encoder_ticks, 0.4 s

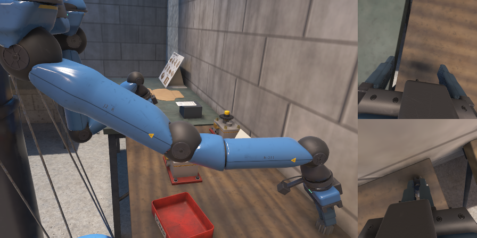R joints 11 53 40 0 -68 0, 792 -356 41, 42 -8 -91, -19 -98 0, 13. L joints 23 -5 139 1 -107 -22, 412 350 80, 43 16 -89, 4 -99 -16, 94. Torso joints 586. Base. Camera 257 -781 517, 22 91 -36, 97 -22 4
2175,2651,2509,2049,1270,2047,13,2306,1986,3634,2060,831,1798,94,586,0,0,2048

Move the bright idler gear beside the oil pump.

2158,2563,2719,2051,1147,2041,0,2308,1985,3635,2062,832,1796,94,586,0,0,2048
